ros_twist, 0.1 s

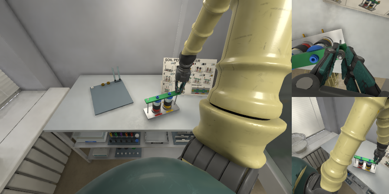R 435 -596 185, 0 1 -100, -74 -67 0, 17. Head -39 45. Camera 113 -51 706, 55 -44 -71, -63 -78 0

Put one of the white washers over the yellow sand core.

twist: {linear: {x: -0.002, y: -0.003, z: -0.018}, angular: {x: 0.00, y: 0.00, z: 0.00}}
gripper: {position: 0.000}
head: {pan: 0.00, tilt: 0.00}
